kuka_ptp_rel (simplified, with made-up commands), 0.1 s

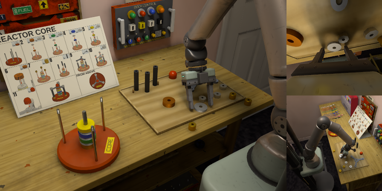R joints 1 27 -2 122 7 59 5, 362 2 887, -46 11 -88, -24 -97 0, 65. Torso joints 500. Base. Camera -211 582 1479, 70 -42 -58, -51 -86 1

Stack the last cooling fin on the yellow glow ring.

PTP_REL {A1 0.03, A2 0.02, A3 -0.01, A4 0.07, A5 0.00, A6 -0.10, A7 -0.05}
